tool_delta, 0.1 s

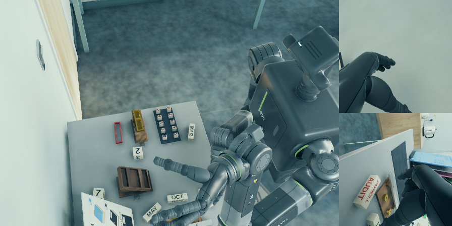R 187 1272 509, -56 77 -32, 50 0 -87, 72, tips 15 -12 123, 15 105 124, 6 43 75, -10 40 66, -21 39 60. L 0 603 242, -99 -11 1, 1 8 100, 96, tips 15 12 123, 21 -106 124, 4 -106 125, -13 -107 122, -28 -104 102. Base. Camera 1354, 3 82 56, 100 -3 0

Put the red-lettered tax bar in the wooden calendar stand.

R524506509500499499497t500502501i500498501m500500500r499500500l501500500 L500500500500500500500 B500500500
